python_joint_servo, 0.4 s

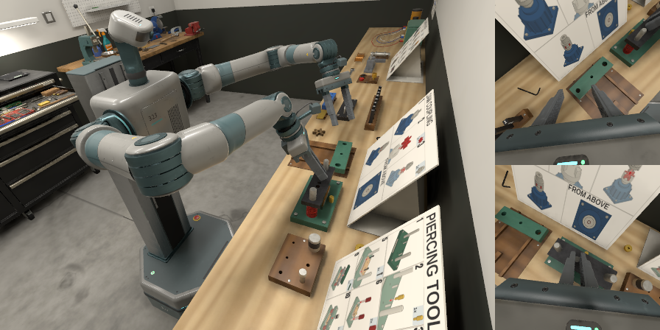R joints 106 21 -99 102 -104 69 63, 692 10 106, 48 19 -86, 37 -93 0, 12. L joints 93 59 -78 99 -88 75 5, 693 327 129, 40 -29 -87, -59 -81 0, 70. Torso joints 596. Base. Camera 815 -636 629, -41 70 -59, 89 44 -10
right.servo_j([1.847, 0.370, -1.719, 1.774, -1.810, 1.200, 1.107])
right.gripper.move(0.012)
left.servo_j([1.630, 1.028, -1.357, 1.730, -1.542, 1.307, 0.080])
left.gripper.move(0.070)
torso.move(0.596)
base.move(0.000, 0.000, 0.000)

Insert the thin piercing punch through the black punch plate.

right.servo_j([1.844, 0.369, -1.733, 1.778, -1.819, 1.186, 1.116])
right.gripper.move(0.000)
left.servo_j([1.629, 1.028, -1.357, 1.731, -1.542, 1.306, 0.080])
